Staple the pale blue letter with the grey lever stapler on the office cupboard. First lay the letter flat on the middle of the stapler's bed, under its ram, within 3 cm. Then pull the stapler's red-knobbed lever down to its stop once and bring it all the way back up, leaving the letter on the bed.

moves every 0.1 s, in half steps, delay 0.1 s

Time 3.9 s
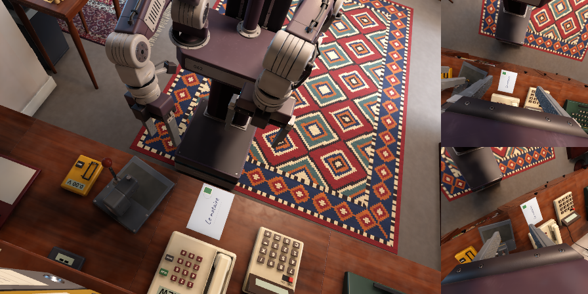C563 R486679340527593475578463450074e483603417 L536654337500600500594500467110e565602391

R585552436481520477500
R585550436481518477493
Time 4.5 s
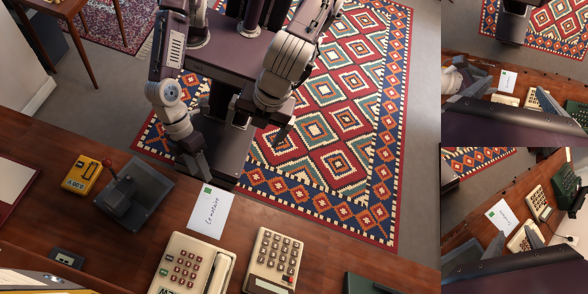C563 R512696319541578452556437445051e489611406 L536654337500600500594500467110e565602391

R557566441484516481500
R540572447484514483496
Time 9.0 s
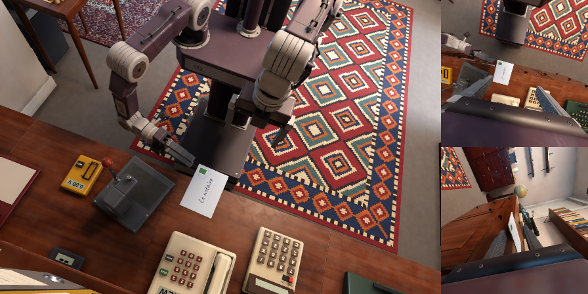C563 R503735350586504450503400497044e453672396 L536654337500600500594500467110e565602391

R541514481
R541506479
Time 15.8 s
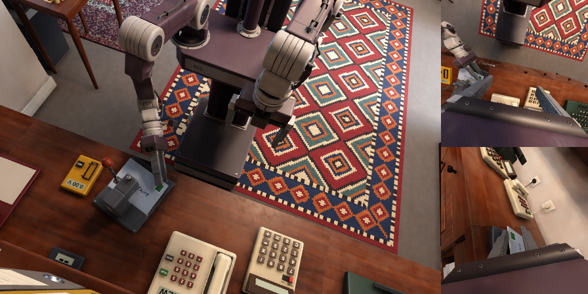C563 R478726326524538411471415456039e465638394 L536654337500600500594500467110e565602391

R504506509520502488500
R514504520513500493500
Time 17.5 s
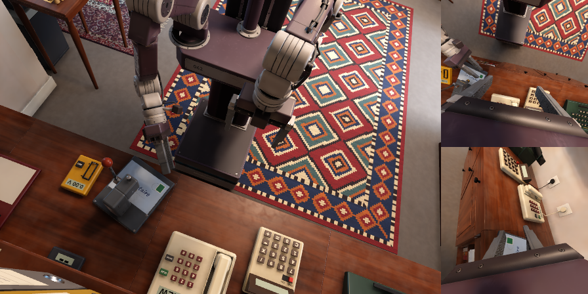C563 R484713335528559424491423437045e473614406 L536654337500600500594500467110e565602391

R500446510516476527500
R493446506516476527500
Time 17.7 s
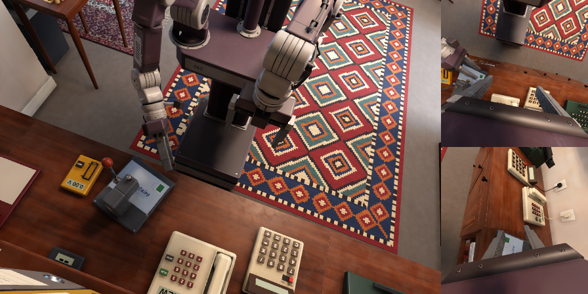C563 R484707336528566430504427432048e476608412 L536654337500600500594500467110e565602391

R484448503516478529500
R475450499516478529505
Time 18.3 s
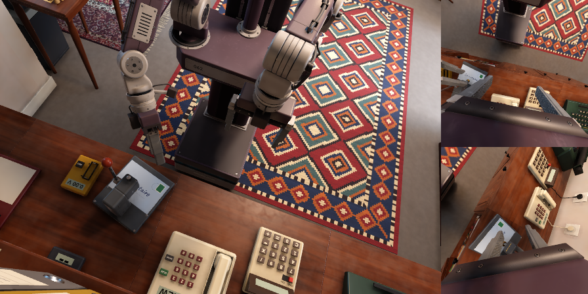C563 R474690335520583449541445427056e480602420 L536654336500600500594500467110e565602391

R450452496518478529500
R450454494518478529500
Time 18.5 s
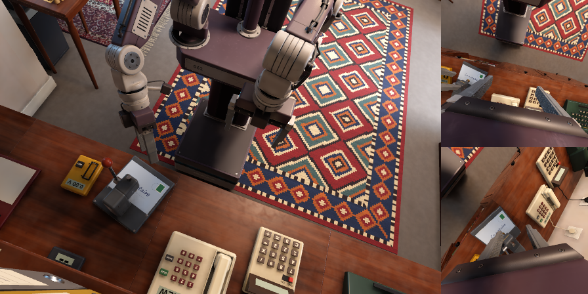C563 R469685334515588455552455427059e480602420 L536654337500600500594500467110e565602391

R450452494516478529500
R450454494516480527505
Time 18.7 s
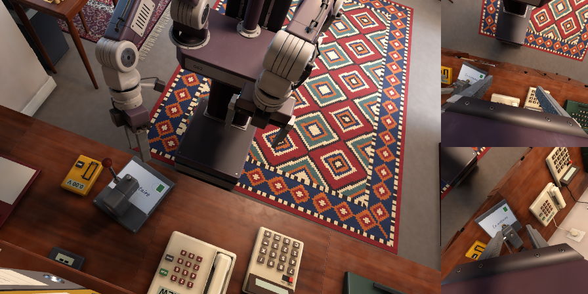C563 R463679333509592461562465430059e479604417 L536654336500600500594500467110e565602391

R449460492516480527500
R452478485518478527500
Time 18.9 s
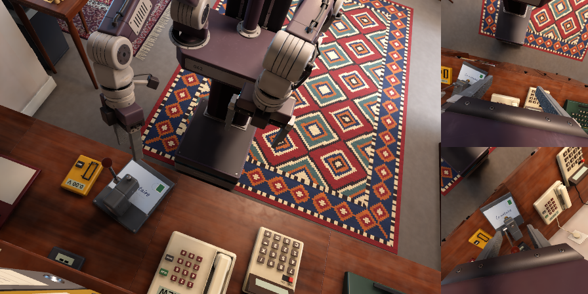C563 R458675332502594467569475433064e478606414 L536654337500600500594500467110e565602391

R454502477518478527500
R461528471515480525497
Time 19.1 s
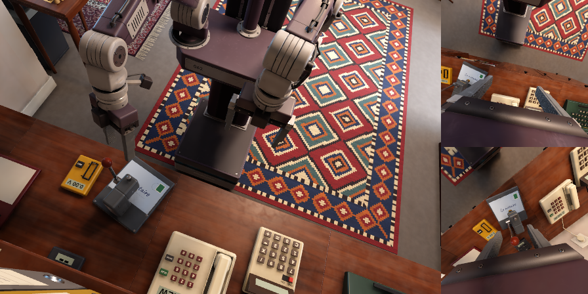C563 R453674329495596473576486437064e477611408 L536654337500600500594500467110e565602392

R469544470510484520500
R478546474507488515496
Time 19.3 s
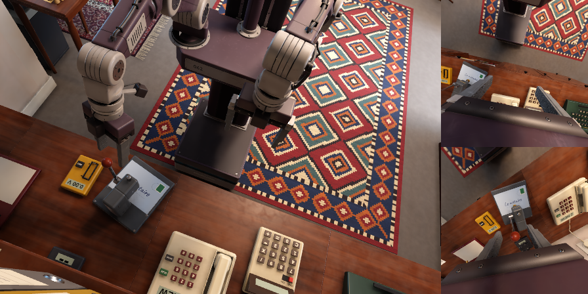C563 R449678326490597476581494441061e476617402 L536654336500600500594500467110e565602392

R484538483506492511500
R492524489504494507500
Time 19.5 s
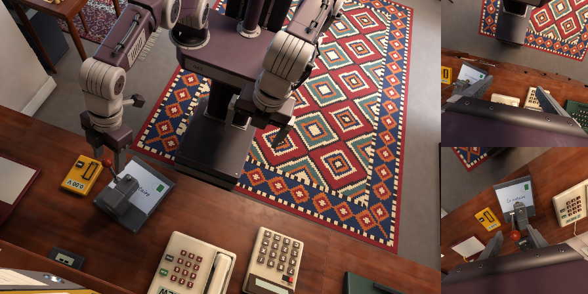C563 R447682323486597479583499444060e476622399 L536654336500600500594500467110e565602392

R497512496
hold
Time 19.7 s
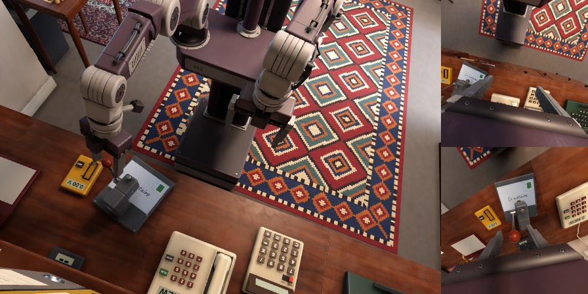C563 R446683322485597479583500445060e475624398 L536654336500600500594500467110e565602392

hold
hold
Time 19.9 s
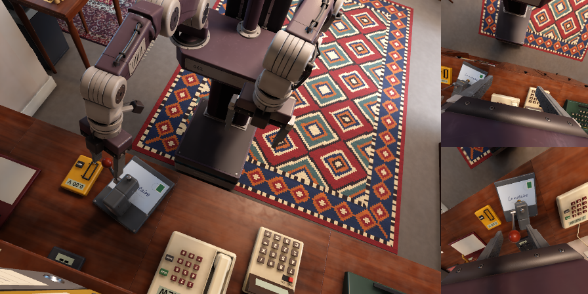C563 R446683322485597479583500445060e475623398 L536654337500600500594500467110e565602392

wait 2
R503502504
hold
R503502504
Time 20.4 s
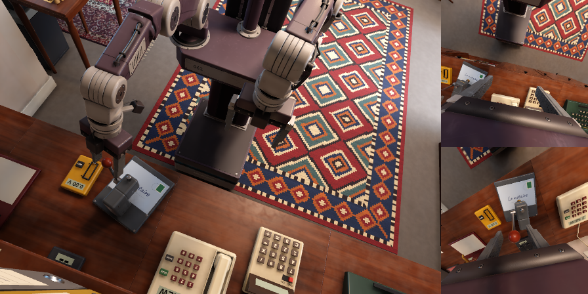C563 R447683322485597479583500445060e476623398 L536654337500600500594500467110e565602392

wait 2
R501502504500500500460
R501502504500500500460
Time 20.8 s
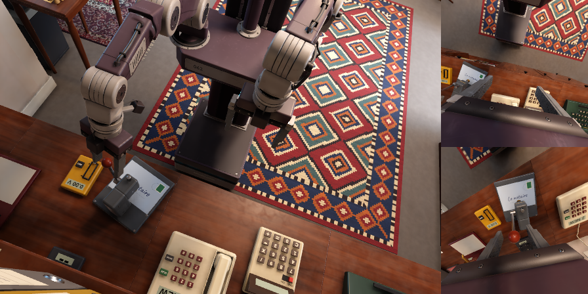C563 R447683322485597479583500445058e476623398 L536654336500600500594500467110e565602392

R501502504500500500460
R503502504500500500472
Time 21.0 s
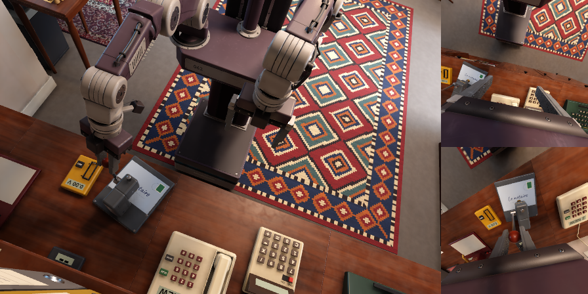C563 R446683323485597479583500445026e475623398 L536654337500600500594500467110e565602392

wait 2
R508502511502500498500
R520504527505500495500
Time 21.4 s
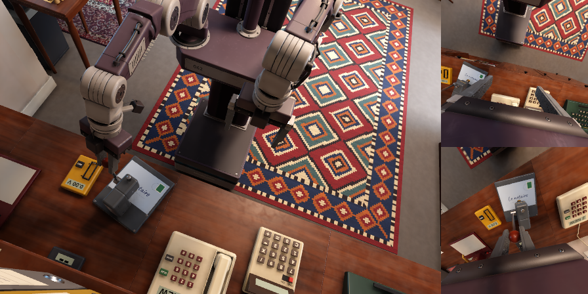C563 R446683323485597479583500445026e476623398 L536654337500600500594500467110e565602392

R532510547511500492500
R541516561516498491500
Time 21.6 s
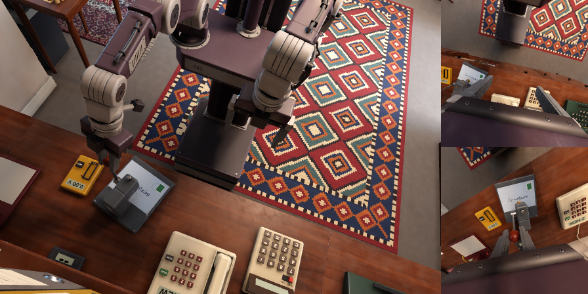C563 R448683325487597480583500445026e476619401 L536654336500600500594500467110e565602392

R546526566520498488500
R544534567522500487500
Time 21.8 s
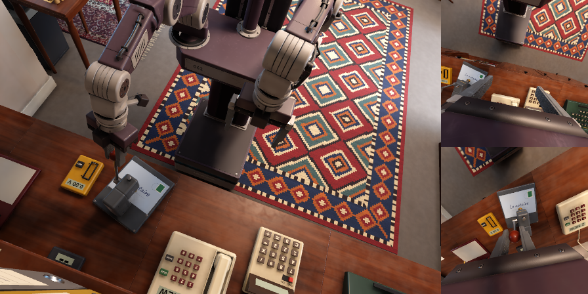C563 R452685332491598485583500445027e478616403 L536654337500600500594500467110e565602391

R543542563522500487500
R541548559522500487500
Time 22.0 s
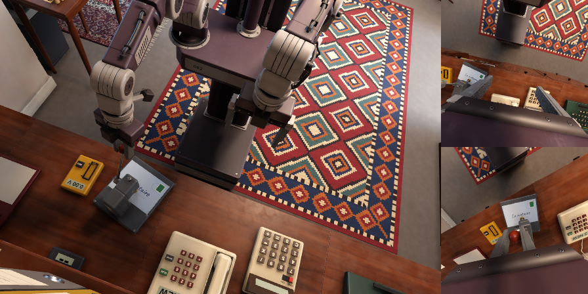C563 R457688338495600492583500445027e478614404 L536654337500600500594500467110e565602391

R535554552520500488500
R530556545518500488500
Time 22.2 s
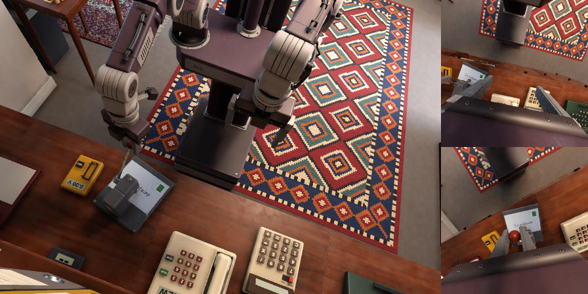C563 R460693343500600499583500445027e478614404 L536654337500600500594500467110e565602391

R524548536516500491500
R515534523
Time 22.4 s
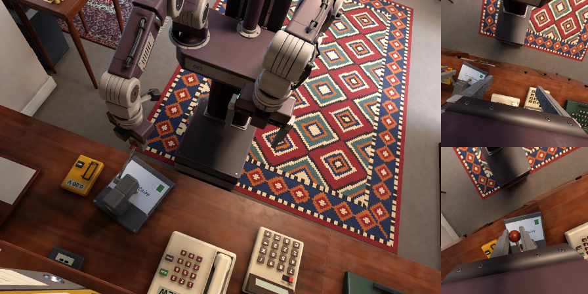C563 R463698347504600504583499445027e478615403 L536654337500600500594500467110e565602391

R509520514507500496500
hold
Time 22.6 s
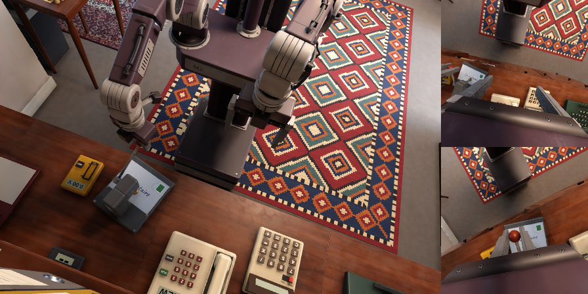C563 R464701349505600507583500445026e478616403 L536654336500600500594500467110e565602392

hold
R500496502498500502500
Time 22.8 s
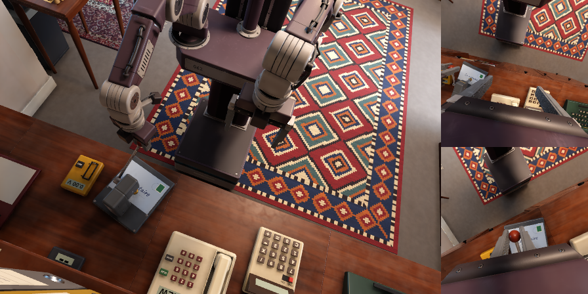C563 R464701349505600507583500445026e478616403 L536654336500600500594500467110e565602392

R494482493495500505500
R485464478489500508500
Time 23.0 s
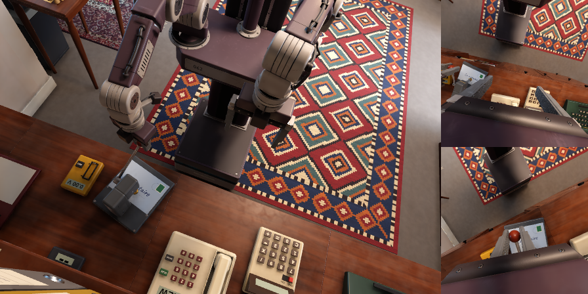C563 R463700348505600507583500445026e478616403 L536654336500600500594500467110e565602392

R479452466484500511500
R473450457482500512500
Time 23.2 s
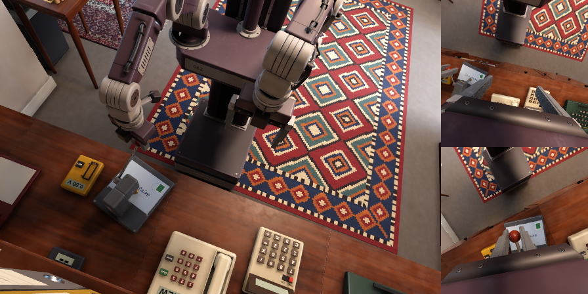C563 R462696346502600503584500445026e478615404 L536654337500600500594500467110e565602392

R470454451482500512500
R467462448482502512500
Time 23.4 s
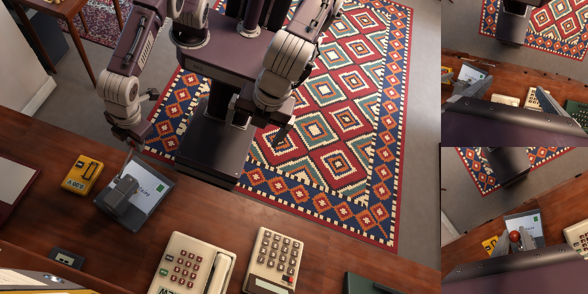C563 R459691341498600498584500446027e478616403 L536654337500600500594500467110e565602392

R464468444480502512500
R461476441480502512500
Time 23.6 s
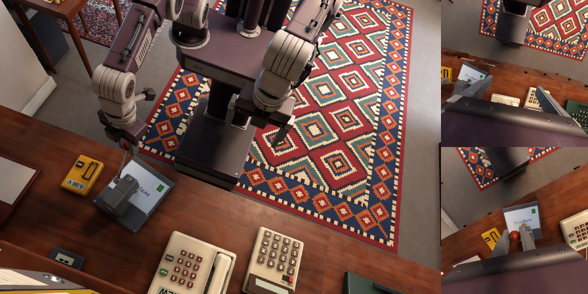C563 R455687336495600492584500445027e477617402 L536654337500600500594500467110e565602391

R461482439480500512500
R467490448484500511500
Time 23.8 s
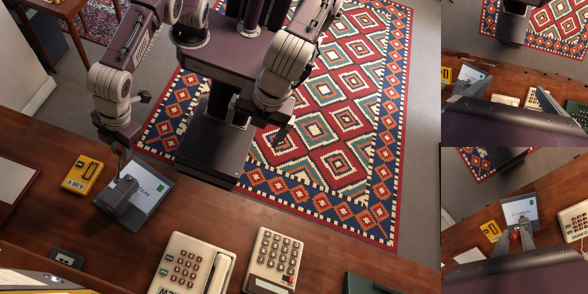C563 R451684330491599486584500445027e476620400 L536654337500600500594500467110e565602391

R473496459486500511500
R485498477
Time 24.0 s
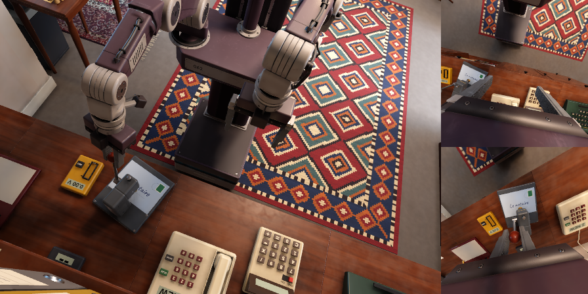C563 R448683325488597481584500446027e475623398 L536654337500600500594500467110e565602391

hold
R500500498
